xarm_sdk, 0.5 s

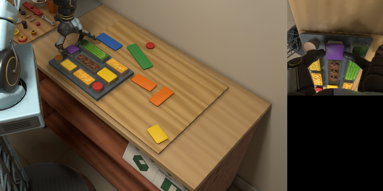R 330 520 70, -3 -7 -100, 86 51 -6, 51, tips 0 -41 164, 30 127 155, 0 33 161, -30 126 155. Base. Camera 280 -861 1243, 20 63 -75, 96 -28 2
arm.set_servo_cartesian([330.0, 519.7, 69.9, -176.7, 2.5, 121.1])
arm.set_gripper_position(284)
arm.move_thumb(0.0, -41.3, 164.2)
arm.move_index(30.3, 126.6, 155.2)
arm.move_middle(0.0, 32.9, 160.5)
arm.move_ring(-30.3, 126.1, 155.3)
base.move(0.0, 0.0, 0.0)

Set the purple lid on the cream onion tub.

arm.set_servo_cartesian([329.1, 514.9, 67.4, -178.8, 0.6, 121.1])
arm.set_gripper_position(260)
arm.move_thumb(0.0, -39.2, 163.4)
arm.move_index(30.3, 128.6, 153.2)
arm.move_middle(0.0, 29.8, 159.5)
arm.move_ring(-30.3, 126.1, 155.2)
base.move(0.1, 0.0, 0.0)
